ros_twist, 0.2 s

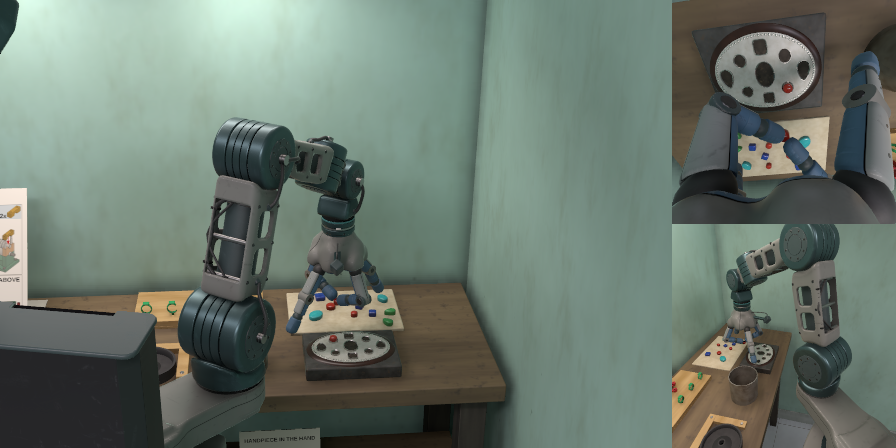R 515 -222 75, 0 0 -100, 61 79 0, 6, tips 0 -12 128, 110 0 149, 0 13 127, -109 0 149. Base. Camera -1012 -436 951, 90 13 -42, 14 -99 1

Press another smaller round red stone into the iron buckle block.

twist: {linear: {x: -0.156, y: -0.153, z: 0.002}, angular: {x: 0.00, y: -0.04, z: -0.10}}
gripper: {position: 0.002}
thumb: {thumb_x: 0.000, thumb_y: 0.000, thumb_z: 0.000}
index: {index_x: 0.007, index_y: 0.000, index_z: -0.008}
middle: {middle_x: 0.000, middle_y: 0.000, middle_z: 0.000}
ring: {ring_x: 0.000, ring_y: 0.000, ring_z: 0.000}
cmd_vel: {linear: {x: 0.000, y: 0.000}, angular: {z: 0.00}}
